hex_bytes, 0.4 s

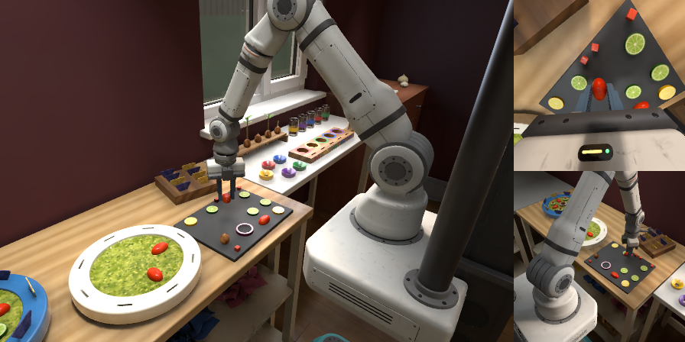R -82 542 886, 0 100 0, 97 0 23, 27. Base. Camera 1406, 1 45 89, 100 -3 0

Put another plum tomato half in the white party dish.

5AA4107887F380D5CCC27800800800
